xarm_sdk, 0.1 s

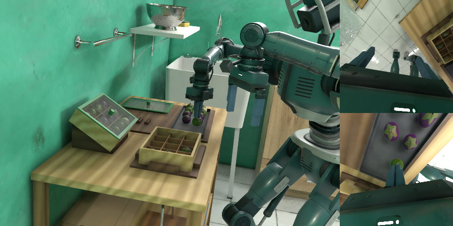R 310 -331 838, -1 0 -100, -98 -18 1, 2. L 476 223 1030, 0 0 -100, 0 -100 0, 110. Base. Camera 1053 1034 1318, -39 -87 -30, -92 38 9
right.set_servo_cartesian([309.7, -330.6, 837.9, 179.4, 0.0, -79.5])
right.set_gripper_position(16)
left.set_servo_cartesian([476.2, 222.9, 1030.2, -180.0, 0.0, 0.0])
left.set_gripper_position(850)
base.move(0.0, 0.0, 0.0)

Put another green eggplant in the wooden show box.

right.set_servo_cartesian([339.1, -307.9, 858.9, 179.4, 0.0, -79.5])
right.set_gripper_position(0)
left.set_servo_cartesian([476.2, 223.0, 1030.1, -180.0, 0.0, 0.0])
